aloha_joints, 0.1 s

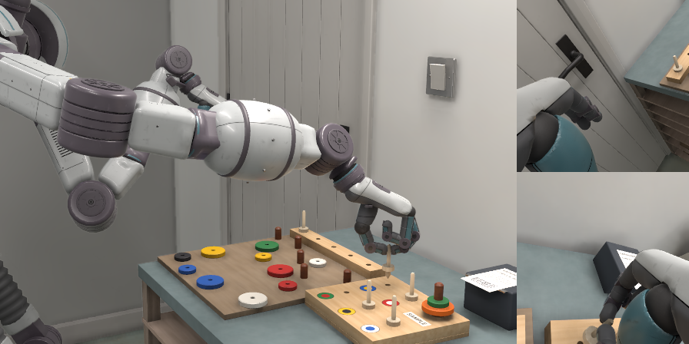R joints 97 47 -88 76 -130 50 -126, 919 -367 93, 6 -2 -100, 98 -17 6, 0, tips 24 46 132, 28 69 135, 9 56 79. L joints 43 -24 17 138 -19 -115 -32, 561 217 207, 0 0 -100, -100 0 0, 119, tips 21 13 152, 30 -130 154, 6 -130 154. Torso joints 496. Base. Camera 634 -1710 571, 2 97 -22, 100 -2 0
[0.753, -0.411, 0.294, 2.415, -0.333, -2.007, -0.553, 1.00, 0.021, 0.013, 0.152, 0.030, -0.130, 0.154, 0.006, -0.130, 0.154, 1.684, 0.829, -1.544, 1.323, -2.268, 0.878, -2.207, 0.00, 0.024, 0.046, 0.132, 0.028, 0.069, 0.135, 0.009, 0.056, 0.079, 0.496, 0.000, 0.000, 0.000]

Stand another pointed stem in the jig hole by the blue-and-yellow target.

[0.753, -0.411, 0.294, 2.416, -0.333, -2.008, -0.553, 1.00, 0.021, 0.013, 0.152, 0.030, -0.130, 0.154, 0.006, -0.130, 0.154, 1.668, 0.823, -1.547, 1.313, -2.285, 0.861, -2.194, 0.00, 0.025, 0.049, 0.130, 0.028, 0.066, 0.133, 0.009, 0.056, 0.079, 0.496, 0.000, 0.000, 0.000]
